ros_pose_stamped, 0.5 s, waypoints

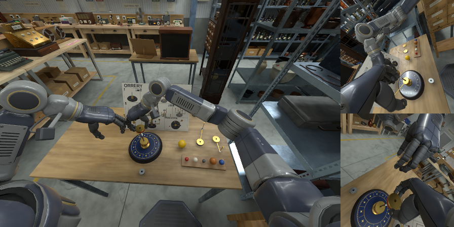R 434 165 1043, 0 0 -100, -16 99 0, 38, tips 15 19 124, 24 73 125, 6 71 125, -10 43 56, -22 42 51. L 353 241 1113, 1 0 -100, -49 87 0, 58, tips 15 -10 125, 24 -83 125, 6 -84 126, -10 -40 66, -21 -39 60. Base. Camera 114 6 1483, 69 3 -73, 4 -100 0
right_pose: {position: {x: 0.4342, y: 0.1654, z: 1.0427}, orientation: {x: 0.083, y: -0.997, z: 0.001, w: 0.001}}
right_gripper: {position: 0.0378}
right_thumb: {thumb_x: 0.0152, thumb_y: 0.0193, thumb_z: 0.1243}
right_index: {index_x: 0.0243, index_y: 0.0732, index_z: 0.1253}
right_middle: {middle_x: 0.0064, middle_y: 0.0710, middle_z: 0.1248}
right_ring: {ring_x: -0.0104, ring_y: 0.0425, ring_z: 0.0557}
right_little: {little_x: -0.0221, little_y: 0.0423, little_z: 0.0508}
left_pose: {position: {x: 0.3528, y: 0.2415, z: 1.1125}, orientation: {x: -0.254, y: 0.967, z: 0.001, w: 0.004}}
left_gripper: {position: 0.0583}
left_thumb: {thumb_x: 0.0153, thumb_y: -0.0101, thumb_z: 0.1245}
left_index: {index_x: 0.0240, index_y: -0.0832, index_z: 0.1253}
left_middle: {middle_x: 0.0064, middle_y: -0.0836, middle_z: 0.1257}
left_ring: {ring_x: -0.0098, ring_y: -0.0399, ring_z: 0.0661}
left_little: {little_x: -0.0215, little_y: -0.0388, little_z: 0.0595}
base: {forward: 0.0000, left: 0.0000, turn_left: 0.000}

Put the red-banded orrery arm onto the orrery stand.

right_pose: {position: {x: 0.4356, y: 0.1674, z: 0.9977}, orientation: {x: 0.083, y: -0.997, z: 0.001, w: 0.001}}
right_gripper: {position: 0.0231}
right_thumb: {thumb_x: 0.0185, thumb_y: 0.0483, thumb_z: 0.1163}
right_index: {index_x: 0.0224, index_y: 0.0583, index_z: 0.1213}
right_middle: {middle_x: 0.0059, middle_y: 0.0575, middle_z: 0.1200}
right_ring: {ring_x: -0.0106, ring_y: 0.0428, ring_z: 0.0554}
right_little: {little_x: -0.0217, little_y: 0.0423, little_z: 0.0508}
left_pose: {position: {x: 0.3528, y: 0.2414, z: 1.1125}, orientation: {x: -0.254, y: 0.967, z: 0.001, w: 0.004}}
left_gripper: {position: 0.0586}
left_thumb: {thumb_x: 0.0154, thumb_y: -0.0101, thumb_z: 0.1244}
left_index: {index_x: 0.0240, index_y: -0.0834, index_z: 0.1253}
left_middle: {middle_x: 0.0059, middle_y: -0.0837, middle_z: 0.1256}
left_ring: {ring_x: -0.0099, ring_y: -0.0399, ring_z: 0.0656}
left_little: {little_x: -0.0211, little_y: -0.0392, little_z: 0.0595}
base: {forward: -0.0001, left: 0.0000, turn_left: 0.000}
